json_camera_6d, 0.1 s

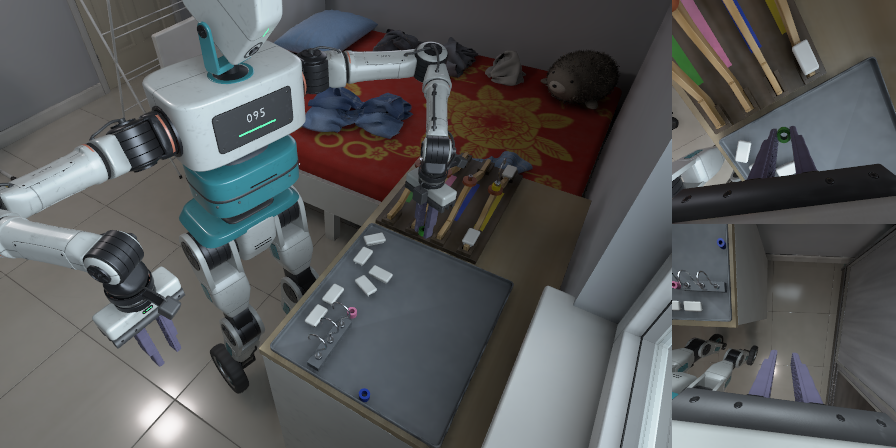R -309 230 832, 2 71 71, -62 56 -55, 26. L 236 15 1233, 2 72 70, 60 55 -58, 22. Base. Camera 1772, -2 -71 -70
{"right": {"position": [-0.309, 0.230, 0.832], "rotation": [0.781, 0.431, -0.453, -0.625, 0.559, -0.545], "gripper": 0.026}, "left": {"position": [0.236, 0.015, 1.233], "rotation": [0.799, -0.430, 0.421, 0.602, 0.549, -0.580], "gripper": 0.022}, "base": [0.000, 0.000, 0.000]}

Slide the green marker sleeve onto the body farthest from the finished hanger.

{"right": {"position": [-0.310, 0.230, 0.832], "rotation": [0.781, 0.432, -0.452, -0.625, 0.558, -0.546], "gripper": 0.026}, "left": {"position": [0.256, -0.021, 1.261], "rotation": [0.798, -0.433, 0.419, 0.602, 0.551, -0.578], "gripper": 0.000}, "base": [0.000, 0.000, 0.000]}
